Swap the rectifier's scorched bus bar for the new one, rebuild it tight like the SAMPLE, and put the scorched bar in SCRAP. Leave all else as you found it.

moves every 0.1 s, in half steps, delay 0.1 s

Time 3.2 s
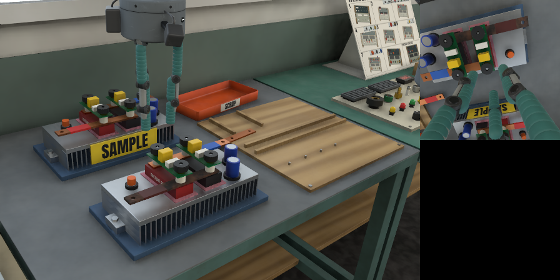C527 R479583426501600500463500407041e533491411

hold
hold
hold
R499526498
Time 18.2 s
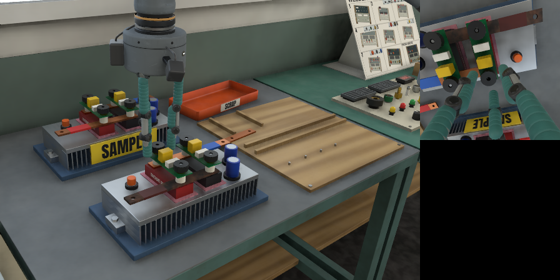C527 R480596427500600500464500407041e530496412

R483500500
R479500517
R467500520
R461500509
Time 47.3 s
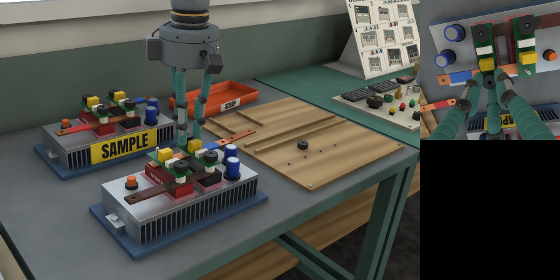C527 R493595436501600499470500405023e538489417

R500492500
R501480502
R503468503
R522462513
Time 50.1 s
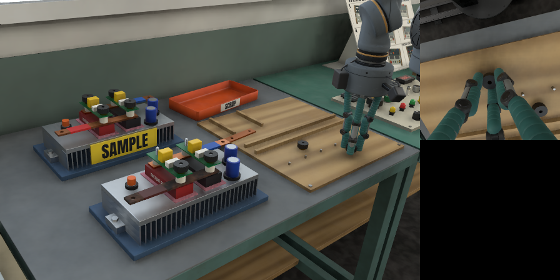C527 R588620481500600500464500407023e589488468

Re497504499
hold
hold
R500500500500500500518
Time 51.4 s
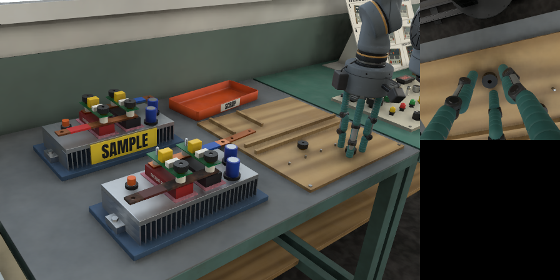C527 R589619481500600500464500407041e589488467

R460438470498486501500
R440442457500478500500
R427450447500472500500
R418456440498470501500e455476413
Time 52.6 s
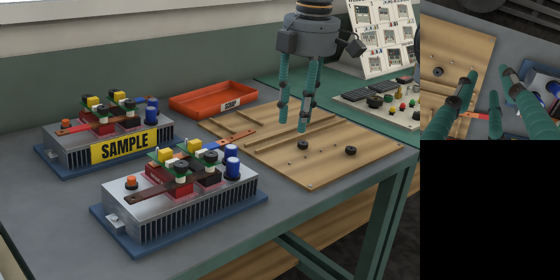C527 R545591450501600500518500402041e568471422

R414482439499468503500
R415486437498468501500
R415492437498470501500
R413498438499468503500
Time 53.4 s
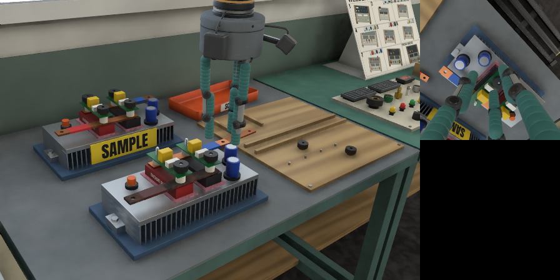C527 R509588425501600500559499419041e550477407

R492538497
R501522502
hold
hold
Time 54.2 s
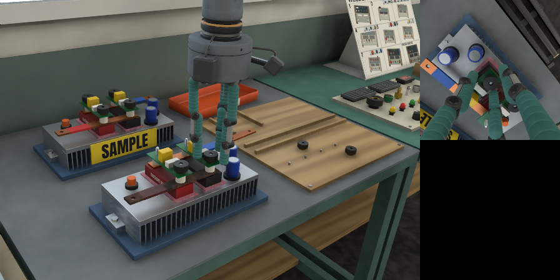C527 R506596422500600499562499422041e545481408

R520498479
R531498479501500497500
R542500486
R549500498
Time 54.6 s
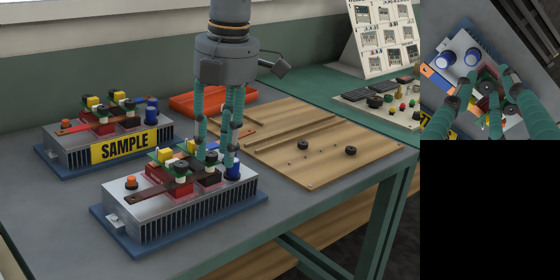C527 R508595420498600500563501422043e548479405

R541502512
R509500496
R483502474
R455502490
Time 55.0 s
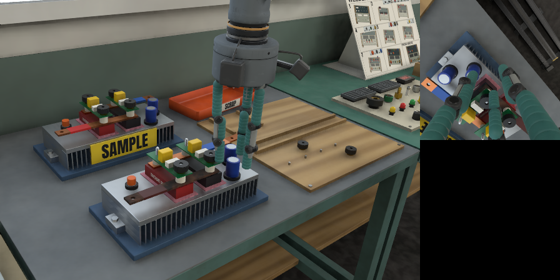C527 R515595419499600500562500422041e550477405

R446500526
R469500540
R498500529
R514498499
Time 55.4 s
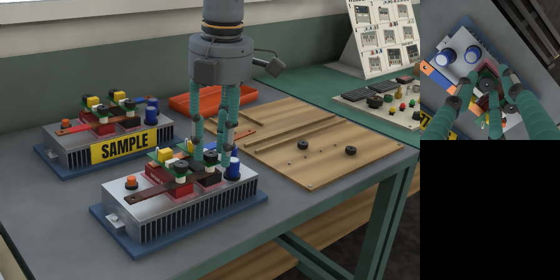C527 R506596422501600500562499422041e545481407

R519498477
R532500477
R541500488
R543500505
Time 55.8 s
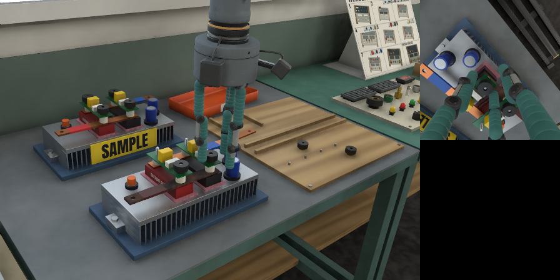C527 R508596419499600500563501422042e547479405

R536500514
R509500496
R483500474
R456500492
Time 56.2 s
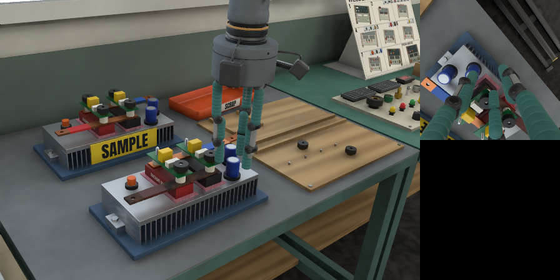C527 R515596419500600500563500422041e550477405

R444500526
R469502540
R500502526
R516498498
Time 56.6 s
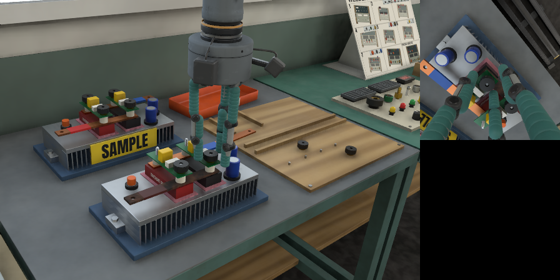C527 R506596422501600500562499422041e545481407

R519496477
R532498477
R541500488
R543500505
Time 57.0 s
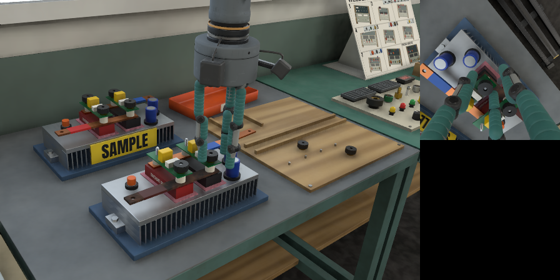C527 R508596419499600500563501422042e547479405

R536500514
R509500496
R483500474
R456500492
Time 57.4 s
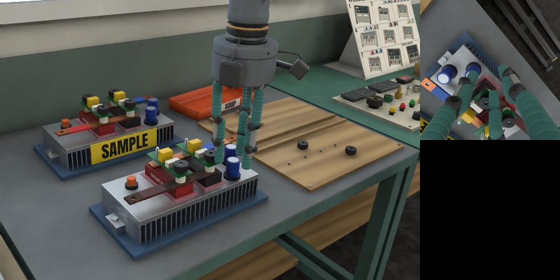C527 R515595419500600500563500422041e550477405

R445502528
R467502541
R500500526
R516498498
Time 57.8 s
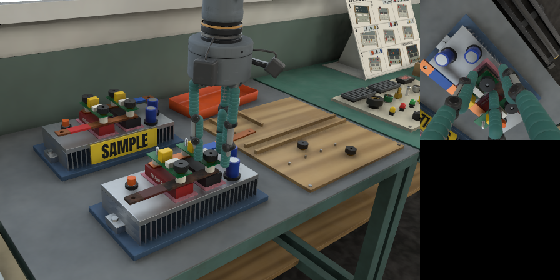C527 R506596422501600500562499422041e545481407

R519498477
R531500475
R541500488
R543500505
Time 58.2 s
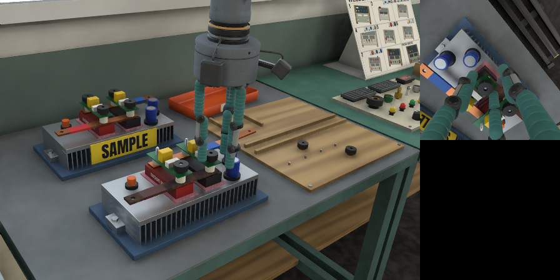C527 R508596419499600500563501422042e548479405

R536500514
R510500498
R484500476
R456500492
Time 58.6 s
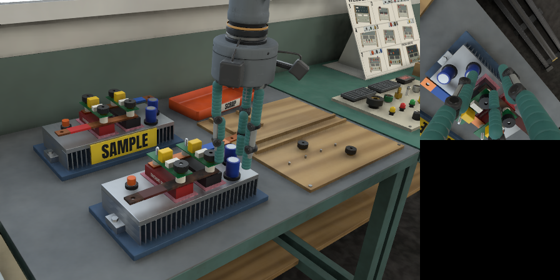C527 R515595419500600500563500422041e550477405

R446502526
R469502540
R500500526
R516498498
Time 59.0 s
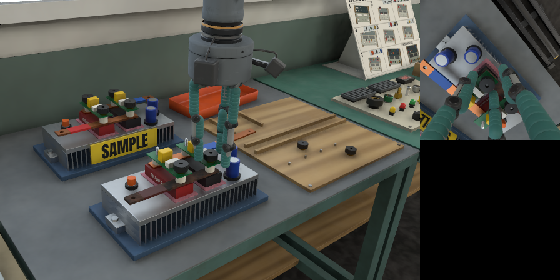C527 R506596422501600500562499422041e545481407

R519498477
R531500475
R542500488
R543500505
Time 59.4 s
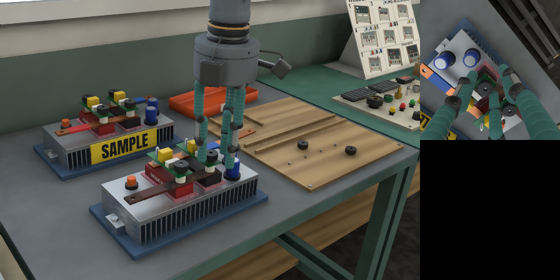C527 R508596419499600500563501422042e547479405

R534500515
R507500497
R483500474
R458500491
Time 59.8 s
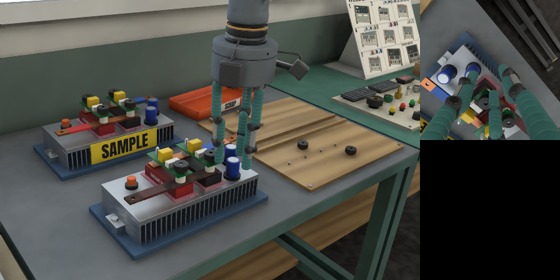C527 R514596419500600500563500422041e550477405

R443500525
R459500533
R485502517
hold
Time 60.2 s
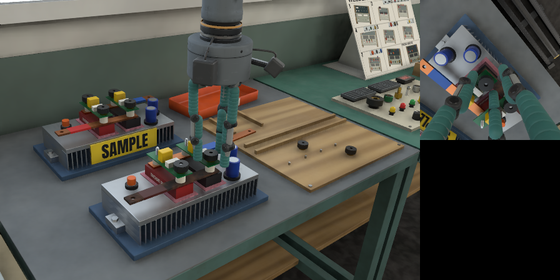C527 R505596421501600500562499422041e545481406

hold
hold
R499500503
hold
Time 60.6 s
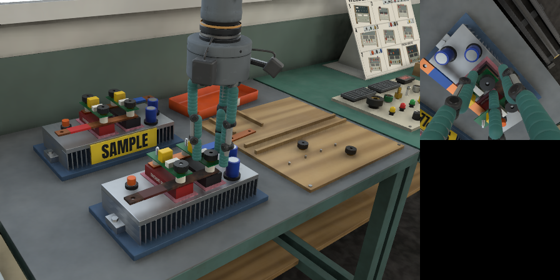C527 R505596421500600500563500422041e545481407

R500498500
hold
R499500503
hold
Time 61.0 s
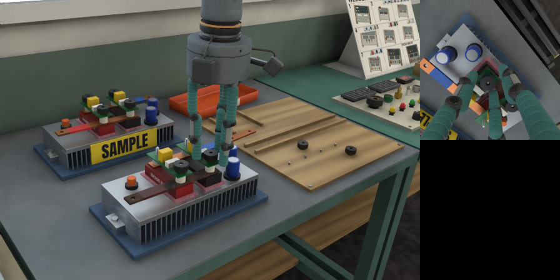C527 R505595421500600500562500422041e545481407

hold
R507500506
R514500509
R519500499
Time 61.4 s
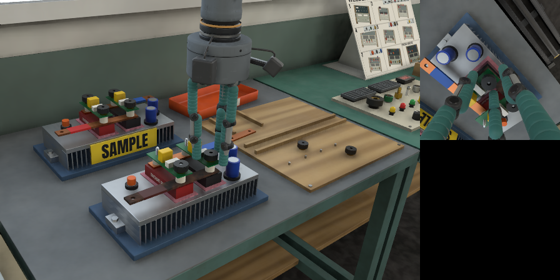C527 R506596422500600500563500422041e545481407

R519500482
R530500477
R543500483
R545500504
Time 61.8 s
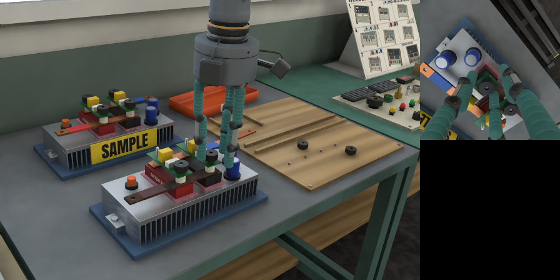C527 R508596420499600500563501422042e548479405

R536500516
R508500499
R480500478
R454500492
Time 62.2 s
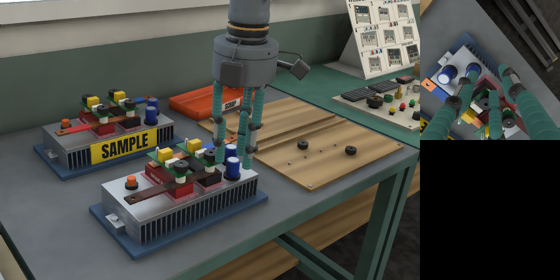C527 R515595419500600500563500422041e550477405

R446502526
R468502538
R500500526
R516498498
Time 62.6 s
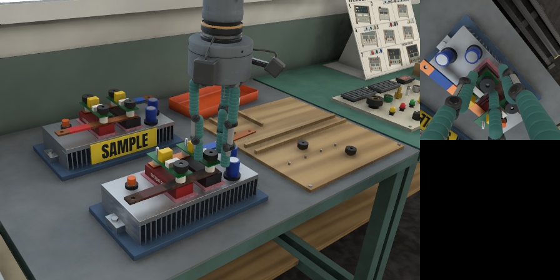C527 R506596422501600500562499422041e545481407

R520498479
R532498477
R542500488
R545500504
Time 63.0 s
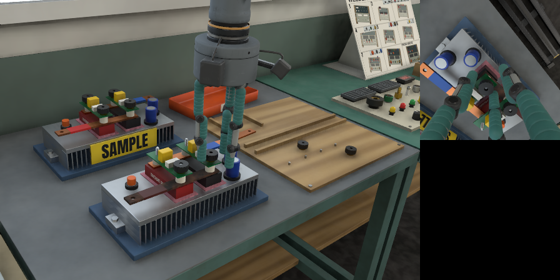C527 R508596419499600500563501422042e547479405

R536500516
R510500498
R482500477
R456500492
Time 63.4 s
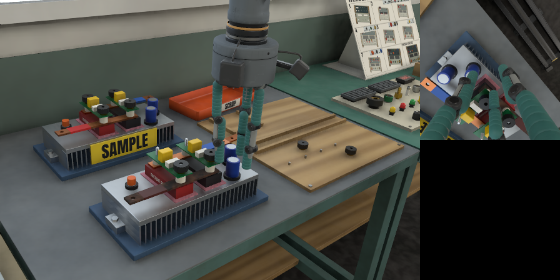C527 R515595419500600500563500422041e550477405

R446502526
R467502541
R500500526
R516498498
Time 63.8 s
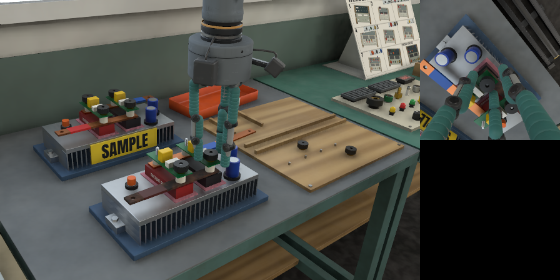C527 R506596422501600500562499422041e545481407

R520498479
R532500477
R542500488
R545500504
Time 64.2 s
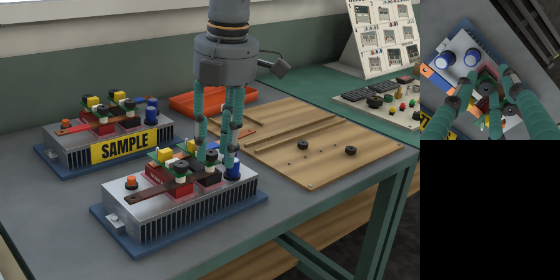C527 R508596419499600500563501422042e547479405

R536500516
R508500499
R482500477
R456500492
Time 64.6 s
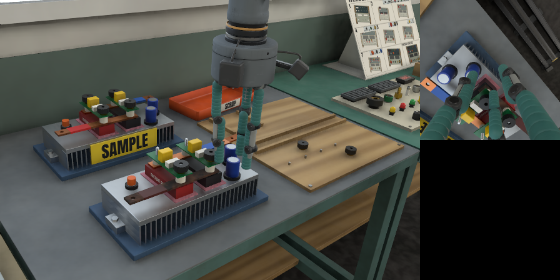C527 R514596419500600500563500422040e550477405

R446500526
R469502540
R500502526
R516498496
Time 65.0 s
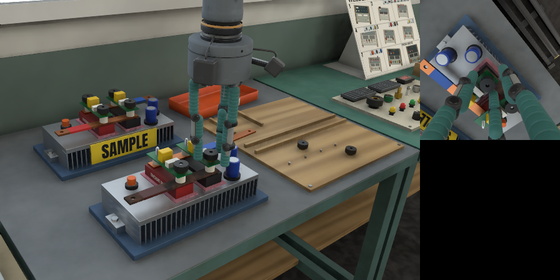C527 R506596422501600500562499422041e545481407

R519498477
R532498477
R541498488
R542500507
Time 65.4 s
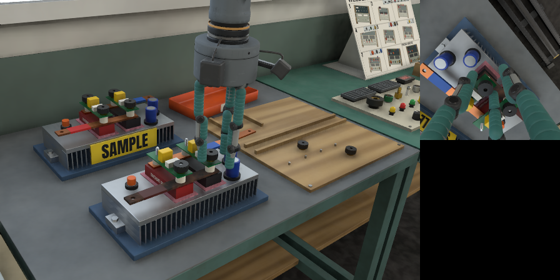C527 R508596419499600500563501422042e547479405

R536500516
R511500500
R482500477
R456500492
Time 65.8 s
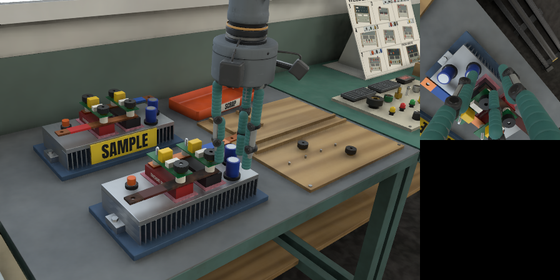C527 R515595419500600500563500422041e550477405

R446502526
R469502540
R500500528
R516498496
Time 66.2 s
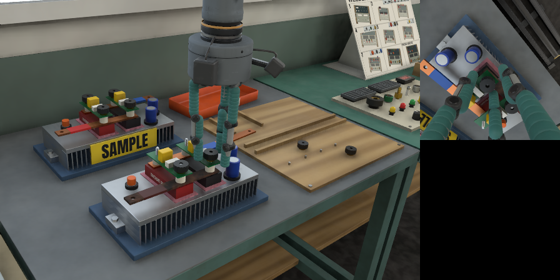C527 R506596422501600500562499422041e545481407

R519498477
R532500477
R541500488
R543500505
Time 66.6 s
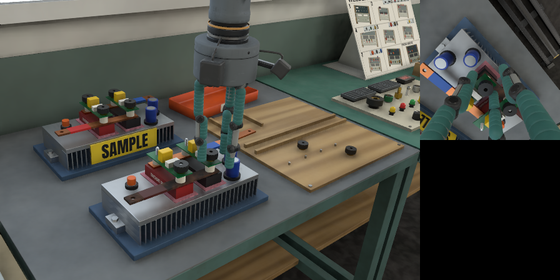C527 R508596419499600500563501422042e547479405

R536500516
R510500498
R483500479
R457500493
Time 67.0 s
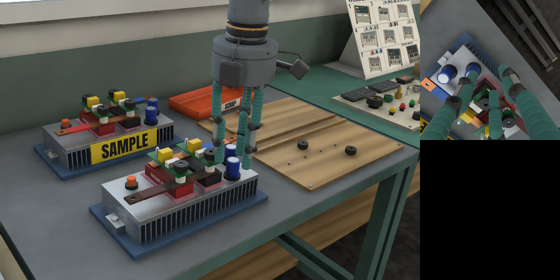C527 R515596419500600500563500422041e550477405

R445500524
R460502531
R485502517
hold
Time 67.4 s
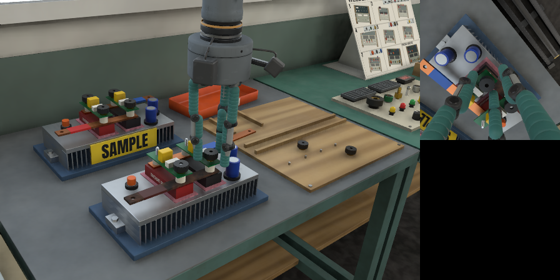C527 R505596421501600500562499422041e545481407

hold
hold
hold
R507500508
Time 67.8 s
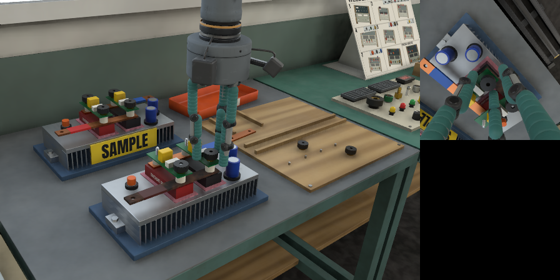C527 R505596421500600500563500422041e545481407

R514498509
R516498498
R519500482
R530500477
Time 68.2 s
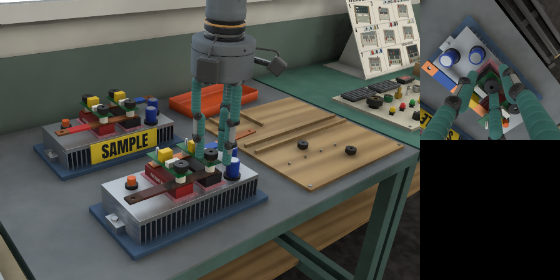C527 R507596422499600500563501422042e546480407

R542500486
R540500508
R527500515
R503500497
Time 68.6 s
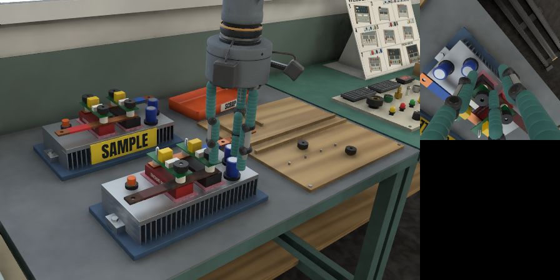C527 R513595419500600500563500422040e550477405

R482502471
R458502491
R446502528
R467500541
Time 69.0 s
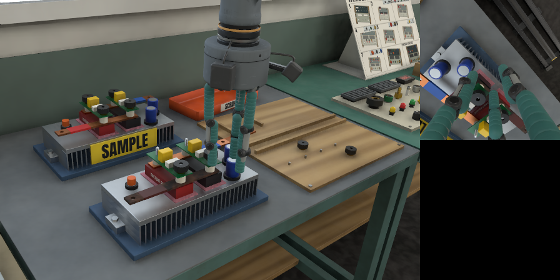C527 R510596417500600500563500422041e548478404

R500500526
R516498496
R519498477
R530502477
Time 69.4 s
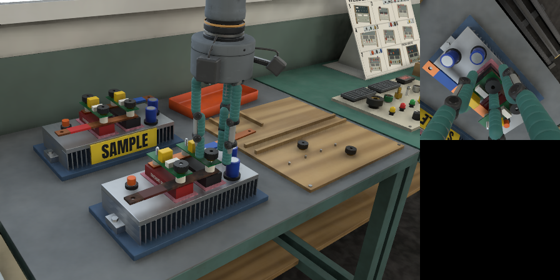C527 R507595422500600500563500422042e546480407

R538500493
R538498509
R530500516
R500500494
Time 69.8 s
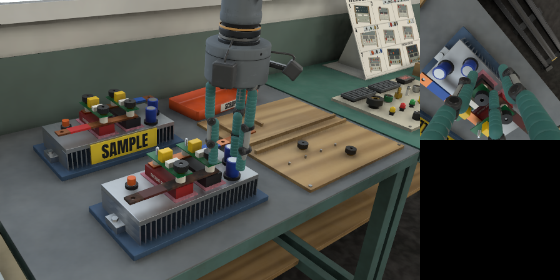C527 R513596419500600500563500422041e549477405

R471500471500502500500
R450500494500510500500
R445502535500516500500
R462502541500514500500
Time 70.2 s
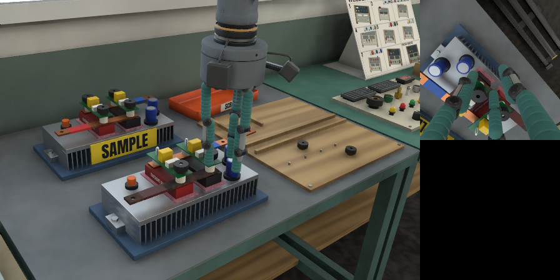C527 R509595417500600500560500420041e547479404

hold
hold
hold
R501500502
